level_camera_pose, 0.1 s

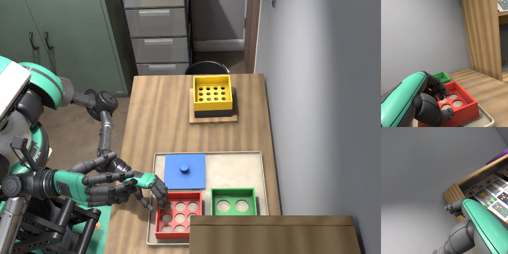R -187 695 470, 87 13 47, 48 -41 -77, 96, tips 15 -12 123, 21 106 124, 4 106 125, -13 107 122, -28 104 102. L -175 1152 619, 39 76 -52, -88 47 4, 24, tips 15 -27 125, 21 -66 125, 4 -66 126, -13 -67 122, -28 -69 109. Base. Camera 1240, -4 77 63, 100 5 0
R453674367587513547548459423096t500500500i500500500m500500500r500500500l500500500 L456788405539576448412547504024t500500500i500500500m500500500r500500500l500500500 B500500500

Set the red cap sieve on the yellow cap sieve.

L457796404540576449412547501023
